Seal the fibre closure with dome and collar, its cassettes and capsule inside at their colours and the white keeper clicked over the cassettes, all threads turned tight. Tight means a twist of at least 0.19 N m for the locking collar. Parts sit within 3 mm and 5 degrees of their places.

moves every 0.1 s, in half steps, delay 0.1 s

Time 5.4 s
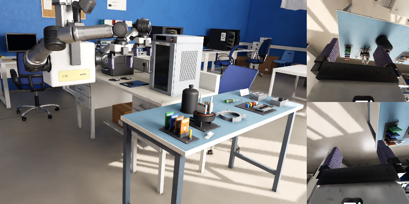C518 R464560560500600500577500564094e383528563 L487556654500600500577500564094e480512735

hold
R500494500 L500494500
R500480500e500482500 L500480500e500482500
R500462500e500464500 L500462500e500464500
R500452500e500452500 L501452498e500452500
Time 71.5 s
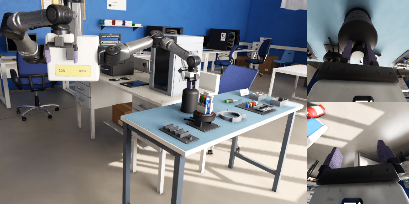C518 R411547505500600500599500516094e343516548 L571605665500600500578500563031e508530708

L504418484
L506402470
L509398457
L513402445
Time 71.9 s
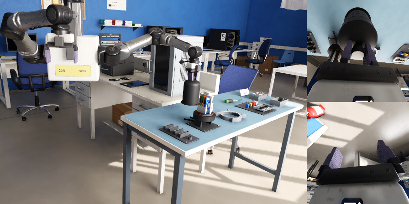C518 R411548505500600500599500516094e343516548 L573584658500600500578500563031e507525706

L514408437
L515412429
L516416425
L516422419
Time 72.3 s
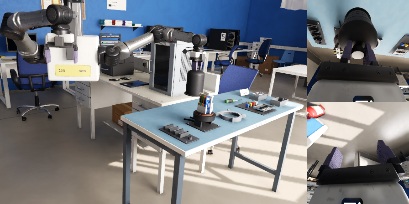C518 R411548505500600500599500516094e343516548 L576566643500600500578500563031e512521696

L518426415
L519432411
L520436409
L519444405e527490412
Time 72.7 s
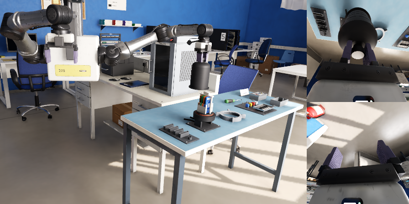C518 R411548505500600500599500516094e343516548 L579554627500600500578500563031e519520681

L519450405e523486406
L519464405e515486404
L520480409
L516504427
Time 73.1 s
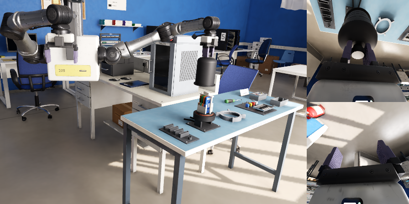C518 R411548505500600500599500516094e343517548 L583547608500600500577500563031e523517661

L509520450
L503528474
L502524488
L501514496
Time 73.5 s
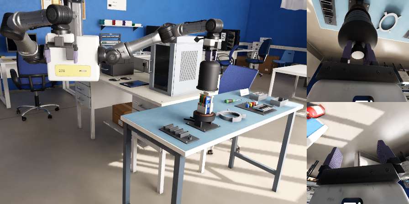C518 R411548505500600500599500516094e343516548 L584552601500600500578500563031e524519655

hold
hold
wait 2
L499510502501500498500
L499522504
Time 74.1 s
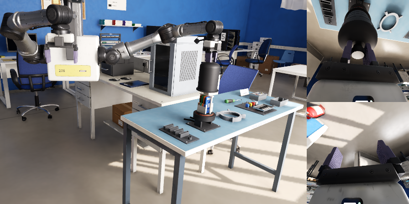C518 R411547505500600500599500516094e343516548 L584553601501600500578499563031e525519656

L499536504
L499542502
L500554500
L500564500e508526513
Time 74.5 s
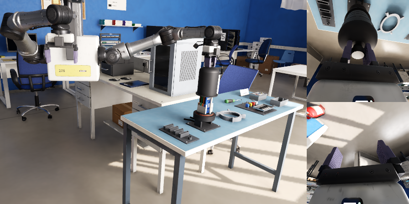C518 R411547505500600500599500516094e343516548 L584562602501600500578499563031e526524659

L500578500e510532514
L502584501e510536512
L502580501e510532508
L500566500
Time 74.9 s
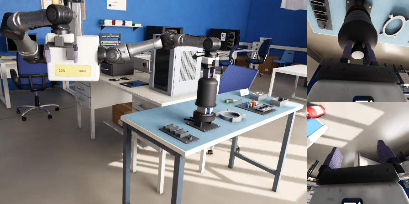C518 R411548505500600500599500516094e343516548 L584579602501600500578499563031e528531661

L500546500
L500532500
L501524498
L500520500
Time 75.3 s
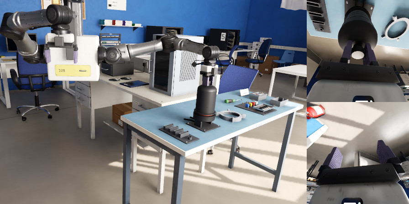C518 R411548505500600500599500516094e343516548 L584587601501600500578499563031e529534662

hold
L500502500
hold
L500502500
L500500500500500500500
hold
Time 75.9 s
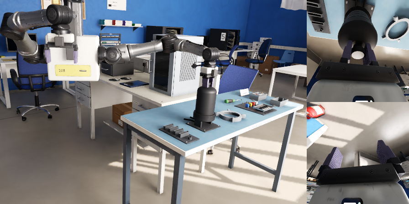C518 R411548505500600500599500516094e343516548 L584588602501600500578499563031e529535662

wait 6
L500498500500500500519
L500500500
hold
hold
hold
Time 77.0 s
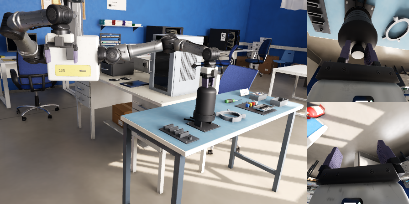C518 R411547505500600500599500516094e343516548 L584588601501600500578499563050e529535662

hold
hold
L500492500
L501482498
L501462498
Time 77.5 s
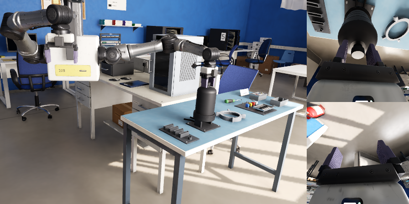C518 R411548505500600500599500516094e343516548 L584587601501600500578499563050e529534662

L500442500501500498482
L504438506499496497500
L510454514496492499500
L520480528495484496500
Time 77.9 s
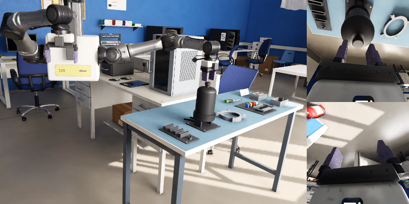C518 R411547505500600500599500516094e343516548 L585576602502600499576499565050e528530662

L531500545492476493500
L541522557491468490500
L545536563490464488500
L547548564490464486500e490494533
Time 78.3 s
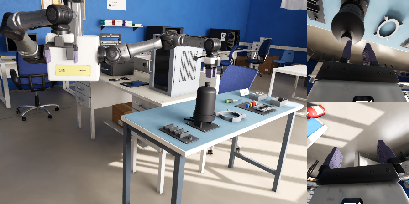C518 R411548505500600500599500516094e343516548 L592578611507600495563499577032e527530669

L547556564490464486500
L547566566492464487500
L547574566493464485500
L545582563495466485500
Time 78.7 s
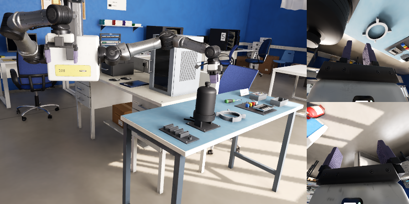C518 R411547505500600500599500516094e343516548 L603592627521597492538500592032e526531674

L542586560495468485500
L538590554497470486500
L534592548498474487500
L527590537499480491500
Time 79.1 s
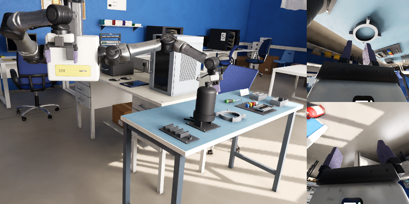C518 R411548505500600500599500516094e343516548 L610608637530595494519500598032e527537674

L520584528500488494500
L514578520501494498500
L510576514
L506564506
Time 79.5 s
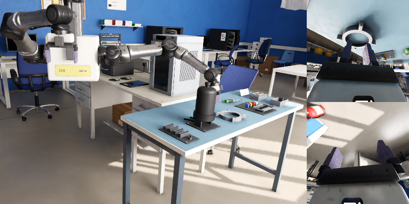C518 R411547505500600500599500516094e343516548 L614625643534594496511500599032e530547670

L501546503
L500524500
L500508500
hold
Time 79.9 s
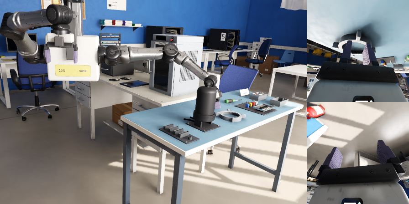C518 R411547505500600500599500516094e343516548 L614634643534594496512500599032e531551668

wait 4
L500502500
L499502502
hold
hold
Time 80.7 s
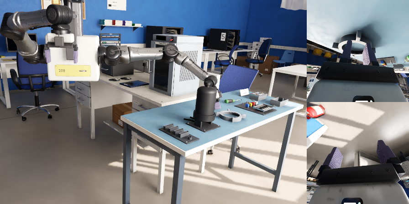C518 R411548505500600500599500516094e343516548 L614634643534594496512500599032e531551668

hold
L498512499
L497528501
L496548501
L497554501498500499468
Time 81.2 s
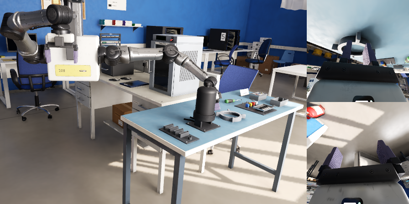C518 R411548505500600500599500516094e343516548 L614638644534594496512500599032e531554666

L498548499
L500532500
L500516500
hold
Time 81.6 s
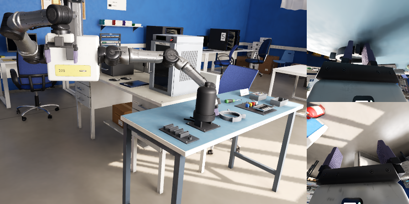C518 R411547505500600500599500516094e343516548 L614646643534594495512501599017e532559664

hold
hold
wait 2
L500486500
L500468500
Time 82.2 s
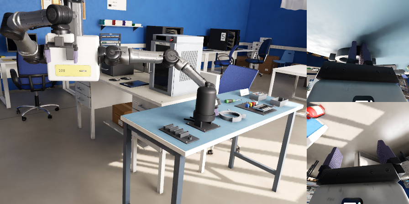C518 R411548505500600500599500516094e343516548 L613646643534594496512500599011e532558664

L500436500
L501410498501498498500
L498392495501496498500
L492386487500492500500
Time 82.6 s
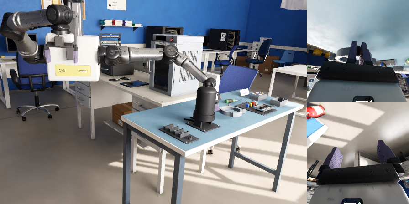C518 R411548505500600500599500516094e343516548 L613629643535594497510500599011e530547670

L487386478500488500500
L481390470500484500500
L474396461498478499500e484432503
L468400452498474499500
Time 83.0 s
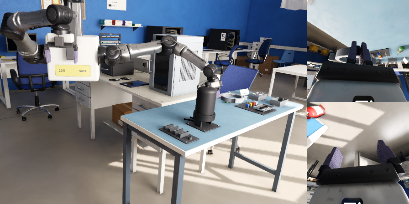C518 R411548505500600500599500516094e343516548 L609607637535594501499500600011e526533673

L465406445500470500500
L461412437499466502500
L457422431498462499500
L454430428498460499500e490456462
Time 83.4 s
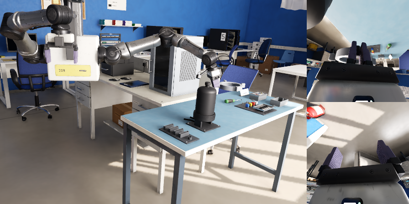C518 R411548505500600500599500516094e343516548 L602590627534594507478500598011e524522670

L452442427500460500500
L452448427500460500500
L452458427500460500500
L452464427498460499500
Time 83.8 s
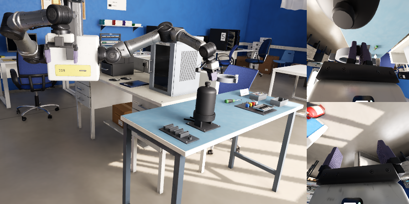C518 R411548505500600500599500516094e343516548 L591577610530594518448500585011e522515660

L450474425498460499500e491476435
L452480426500460500500e489476430
L452488427500460500500e490482428
L453496430500462500500e491490431
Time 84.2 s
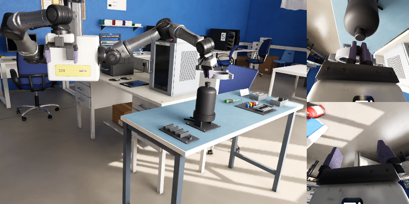C518 R411547505500600500599500516094e343516548 L582573597525594525428501569011e521511646

L460508441500468500500e492496440
L469514451500474500500
L476526461498486499500
L481534470
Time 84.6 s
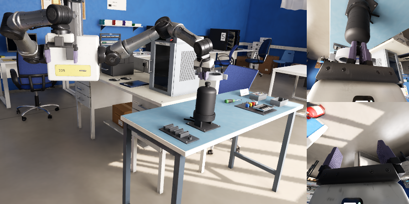C518 R411547505500600500599500516094e343516548 L573576584518594529414501552011e519511635

L489534483500500500500
L494528492
L499516497
hold
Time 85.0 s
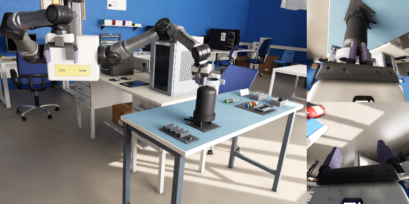C518 R411548505500600500599500516094e343516548 L572581581518594529414501551011e520513632

hold
hold
hold
L502512501
L502526501503498499500
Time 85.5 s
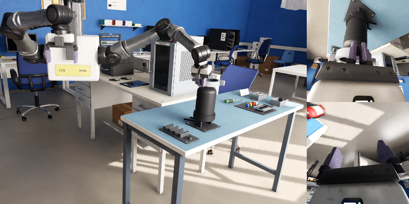C518 R411547505500600500599500516094e343516548 L572582581518594529414501552011e520513633

L502542501
L501548498
L500556500
L500560500
